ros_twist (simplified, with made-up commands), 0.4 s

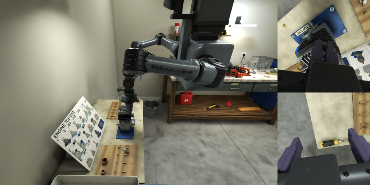R 400 -325 302, 0 26 -97, 100 0 0, 94. L 425 36 221, 0 0 -100, 71 71 0, 9. Base. Camera 354 832 772, 1 -89 -46, -100 -1 0

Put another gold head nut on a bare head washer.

right_twist: {linear: {x: 0.000, y: 0.000, z: 0.000}, angular: {x: 0.00, y: 0.00, z: 0.00}}
right_gripper: {position: 0.094}
left_twist: {linear: {x: -0.005, y: 0.006, z: 0.000}, angular: {x: 0.00, y: 0.00, z: 0.00}}
left_gripper: {position: 0.024}
cmd_vel: {linear: {x: 0.000, y: 0.000}, angular: {z: 0.000}}
